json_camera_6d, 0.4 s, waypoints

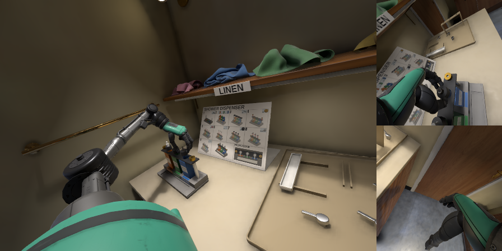R 451 269 -94, 27 92 27, 88 -35 33, 96, tips 15 -12 123, 21 106 124, 4 106 125, -13 107 122, -28 104 102. L -23 109 647, 27 92 28, -92 17 34, 31, tips 17 -24 124, 24 -70 126, 7 -69 126, -10 -43 56, -22 -42 51. Base. Head 67 9. Camera 439, -27 -92 -27
{"right": {"position": [0.451, 0.269, -0.094], "rotation": [-0.399, -0.149, 0.905, 0.876, -0.354, 0.328], "gripper": 0.096, "thumb": [0.015, -0.012, 0.123], "index": [0.021, 0.106, 0.124], "middle": [0.004, 0.106, 0.125], "ring": [-0.013, 0.107, 0.122], "little": [-0.028, 0.104, 0.102]}, "left": {"position": [-0.023, 0.109, 0.647], "rotation": [-0.266, 0.352, -0.897, -0.924, 0.172, 0.342], "gripper": 0.031, "thumb": [0.017, -0.024, 0.124], "index": [0.024, -0.070, 0.126], "middle": [0.007, -0.069, 0.126], "ring": [-0.010, -0.043, 0.056], "little": [-0.022, -0.042, 0.051]}, "base": [0.000, 0.000, 0.000], "head": [1.169, 0.166]}

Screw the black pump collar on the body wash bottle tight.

{"right": {"position": [0.451, 0.269, -0.094], "rotation": [-0.399, -0.150, 0.905, 0.876, -0.354, 0.328], "gripper": 0.096, "thumb": [0.015, -0.012, 0.123], "index": [0.021, 0.106, 0.124], "middle": [0.004, 0.106, 0.125], "ring": [-0.013, 0.107, 0.122], "little": [-0.028, 0.104, 0.102]}, "left": {"position": [-0.023, 0.109, 0.645], "rotation": [0.567, 0.067, -0.821, -0.775, 0.381, -0.504], "gripper": 0.040, "thumb": [0.015, -0.020, 0.124], "index": [0.024, -0.075, 0.126], "middle": [0.007, -0.073, 0.126], "ring": [-0.010, -0.042, 0.060], "little": [-0.022, -0.041, 0.054]}, "base": [0.000, 0.000, 0.000], "head": [1.168, 0.166]}
